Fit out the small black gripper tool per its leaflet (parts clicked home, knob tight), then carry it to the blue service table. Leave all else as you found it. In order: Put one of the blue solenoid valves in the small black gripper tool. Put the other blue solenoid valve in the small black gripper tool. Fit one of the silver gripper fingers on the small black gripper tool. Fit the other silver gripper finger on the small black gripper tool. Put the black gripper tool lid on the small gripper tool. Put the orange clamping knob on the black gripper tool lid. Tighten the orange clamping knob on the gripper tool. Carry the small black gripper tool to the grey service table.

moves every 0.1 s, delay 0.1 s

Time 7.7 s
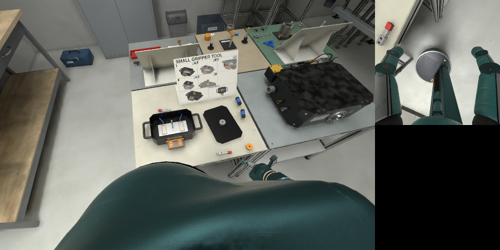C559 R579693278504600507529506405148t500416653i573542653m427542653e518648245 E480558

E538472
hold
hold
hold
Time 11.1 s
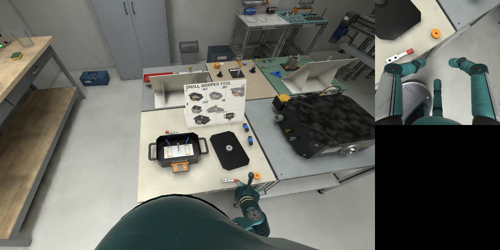C553 R574696296550579536558500419056t500464652i531518652m469518652e493653239 E488552

B500500428
B500500423
B500500420
B500500417
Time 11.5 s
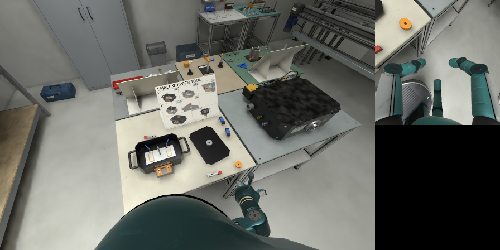C553 R574696296550579536558500419056t500464652i531518652m469518652e494653239 E488552

B500500416
B500500416
B500500418
B500500420
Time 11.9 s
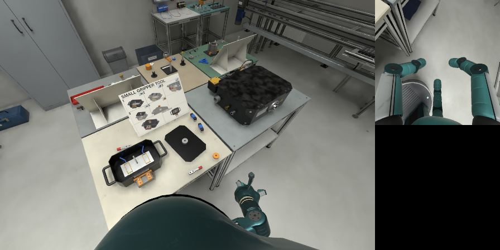C553 R574696296550579536558500419056t500464652i531518652m469518652e494653239 E488552

B500500425
B500500430
B500500436
B500500442
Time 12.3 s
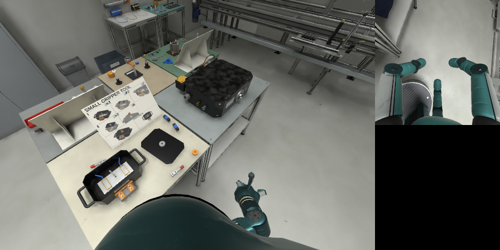C553 R574696296550579536558500419056t500464652i531518652m469518652e493653239 E488552

B500500451
B500500460
B500500470
B500500479
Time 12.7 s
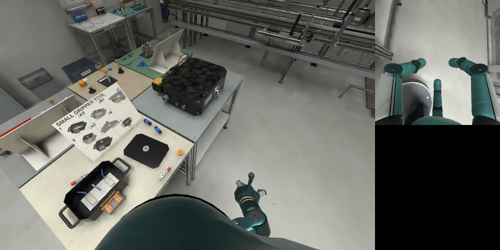C553 R574696296550579536558500419056t500464652i531518652m469518652e493653239 E488552

R499500501 B500500489
B503500500
B510500512
B519500524
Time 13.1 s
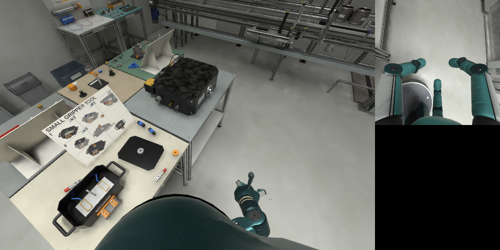C553 R574696297550579536558500419056t500464652i531518652m469518652e492653241 E488552

B529501535
R498501504 B539502546
B548502555
R498501503500499500500 B554503561
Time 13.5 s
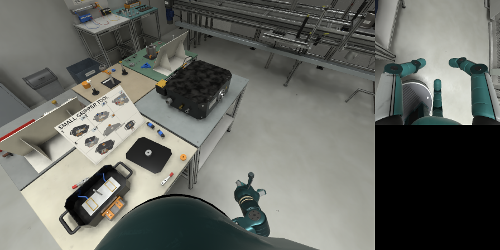C553 R573696297550579536558500419056t500464652i531518652m469518652e491653242 E488552

R499500501 B560504569
B565505575
B569505578
B571505580
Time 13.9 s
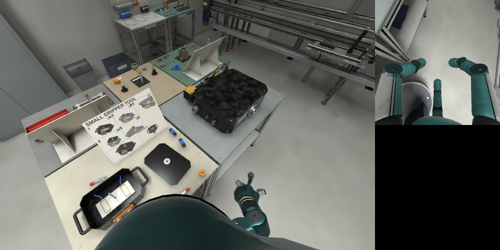C553 R573696297549579537559501419056t500464652i531518652m469518652e492653240 E488552

B571505581
B570505580
B567505577
B563505572
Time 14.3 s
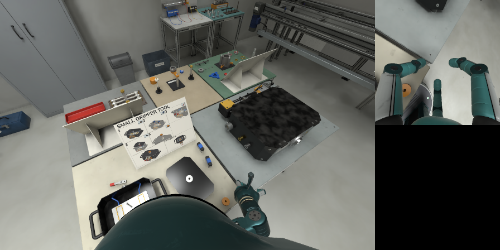C553 R573696296550579536559500419056t500464652i531518652m469518652e491653242 E488552

B558504565
B552503557
B544503548
B535502540
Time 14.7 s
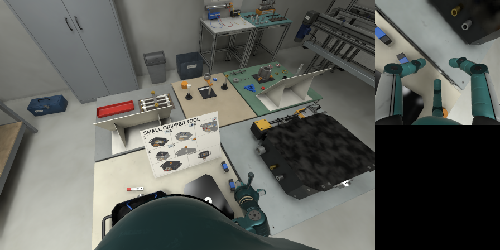C553 R574696296550579536559500419056t500464652i531518652m469518652e492653240 E488552

B525501528
B515501516
R501499496 B506501507
hold
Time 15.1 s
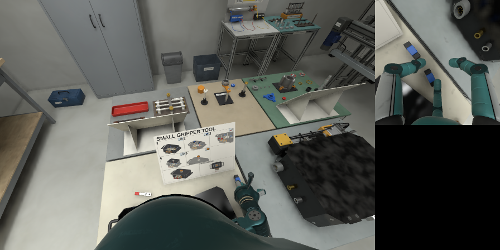C553 R574696296550579536559500419056t500464652i531518652m469518652e493653238 E488552

R501500498500501500500
hold
R500500501500500500500
hold
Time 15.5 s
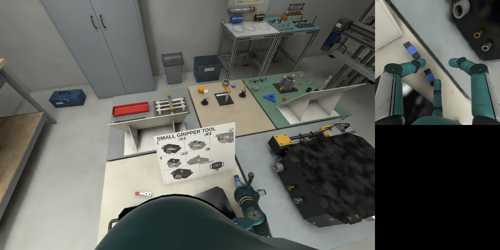C553 R574696296550579536558500419056t500464652i531518652m469518652e493653240 E488552

hold
hold
R500500500 B500500500
R498499504501499504500
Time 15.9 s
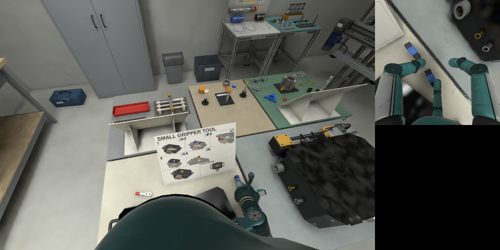C553 R574696296550579536559500419056t500464652i531518652m469518652e493653239 E488552

R496499510502498508500
R494502518503496513500
R492507524503495516500
R492509528504494518500
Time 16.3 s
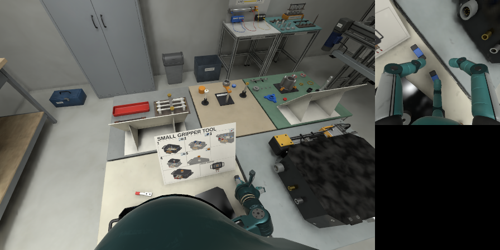C553 R572697302537583541561511421056t500464652i531518652m469518652e501653242 E488552

R491511529504494519500
R491511528504494519500
R490511526503494518500
R491509521503496515500
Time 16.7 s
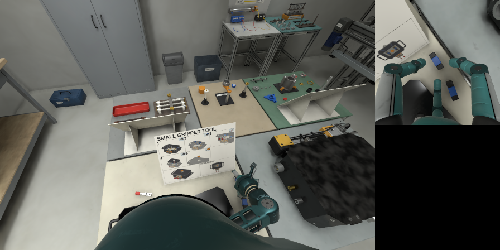C553 R566702315507588548561534429056t500464652i531518652m469518652e513651248 E488552

R492507515502497512500
R495505508501498508500
R497504504501499504500
hold
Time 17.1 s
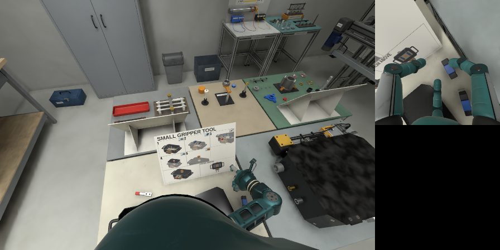C553 R564704319495587549559543431056t500464652i531518652m469518652e518649251 E488552

R499501501
R500500500500500500500
hold
hold
R500500500
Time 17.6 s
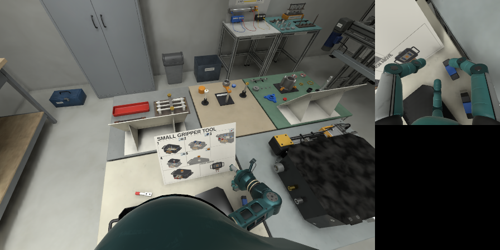C553 R564705320494586550558543431056t500464652i531518652m469518652e519649251 E488552

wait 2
R500502500499497498500
R501504499499493496500
R504505499499489494500
R507505499498486492500
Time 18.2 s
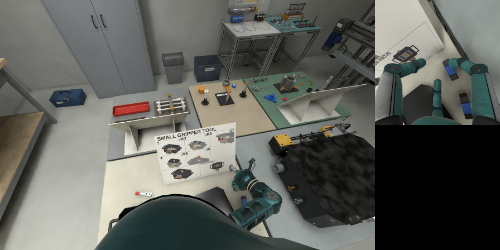C553 R564706319494587549564540435056t500464652i531518652m469518652e521649252 E488552

R508504500498485490500
R508504500498485490500
R508504500498484490500
R508503500498484491500
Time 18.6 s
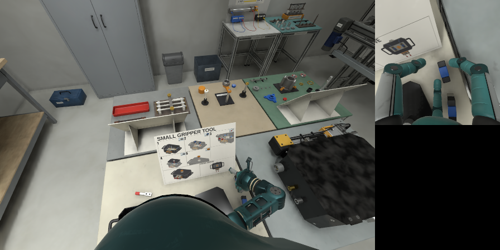C553 R568708319497589545584527453056t500464652i531518652m469518652e527646256 E488552

R506503500498484492500
R505503499499484492500
R504502499499483493500
R503502499498483493500
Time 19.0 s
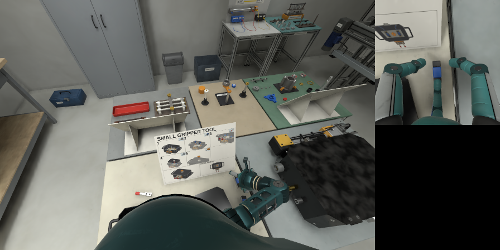C553 R570709319497590543594517471055t500464652i531518652m469518652e532643259 E488552

R502503499498483494500
R501503498498483494500t500500501
R502502498499483494500m497502501
R502502498498483494500m495503501
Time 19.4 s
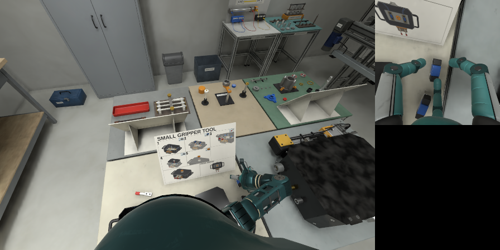C553 R571710318495592540600506498053t500463653i531518652m472516651e536640263 E488552

R502502498498486495500m494503502
R502501498499489496500m494504502
R502500498499493498500m494504502
R501500499499496499500m494504502
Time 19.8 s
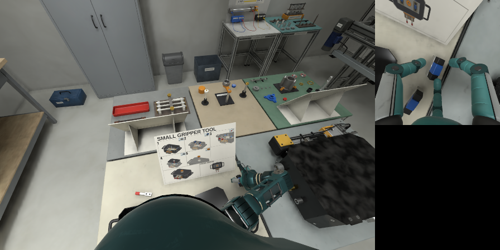C553 R572710317494593537599500514055t500464653i531518652m470518652e538638266 E488552

hold
hold
R500500500
Rm501500500
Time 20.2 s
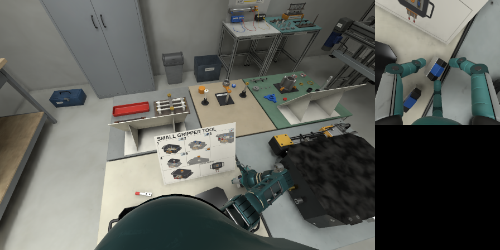C553 R572710317494593537599500517059t500464653i531518652m465520653e539637266 E488552

hold
Rm502499500
Rm503498499
hold
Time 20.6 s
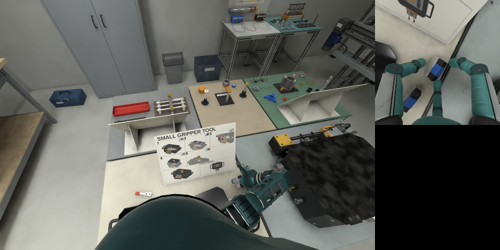C553 R572710317494593537599500516058t500464653i531518652m466519653e539637266 E488552

R500500500
R503500499500504500500
R506500498500507500500
R508500497500509500500
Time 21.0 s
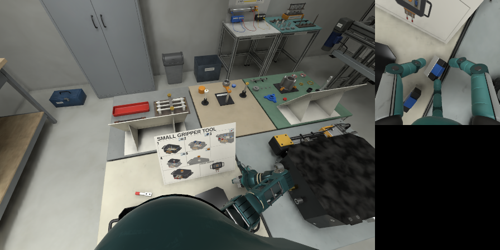C553 R573710317496593537599500510056t500464653i531518652m468518653e539638265 E488552

R508500498501509500500
R507500498501508500500
R504500499500505500500
hold
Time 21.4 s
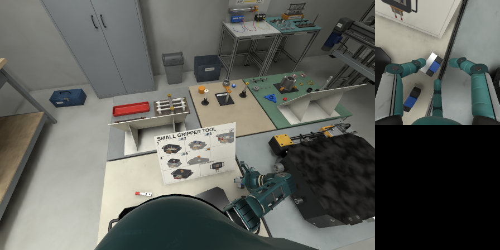C553 R576710316499593538600500501056t500464653i531518652m468518653e538638264 E488552

hold
hold
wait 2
R502497500501504499500
R503493501503508499500
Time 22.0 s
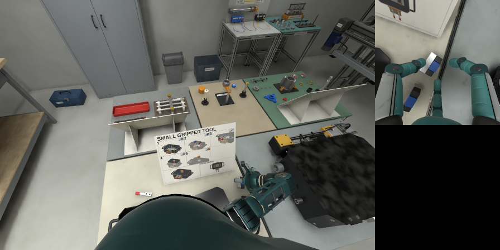C553 R576710316500593538600500500056t500464653i531518652m468518653e538639263 E488552

R503492502504512499500
R503492503505516498500
R503492503506518498500
R502491503507518498500
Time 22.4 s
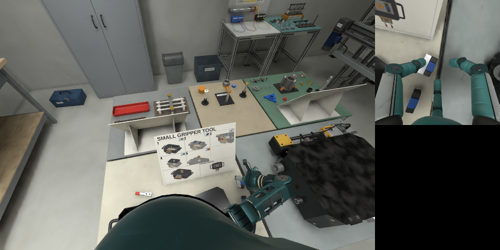C553 R578707317510590542598498480056t500464653i531518652m468518653e531644258 E488552

R501489503506517497500
R500488503506517497500
R500487503506518497500
R500487503506518497500
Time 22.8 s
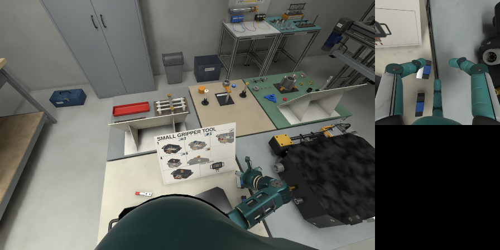C553 R579701319527585545588498453056t500464653i531518652m468518653e521648253 E488552

R500487502506518497500
R501487502506517497500
R501489501505514498500
R500491501504511498500
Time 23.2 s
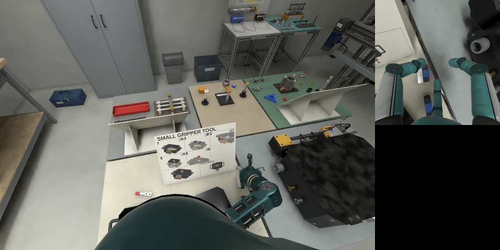C553 R580696320539581544576499435056t500464653i531518652m468518653e513651250 E488552

R500494500503507498500
R500496500502504499500
hold
R500499501500501500500
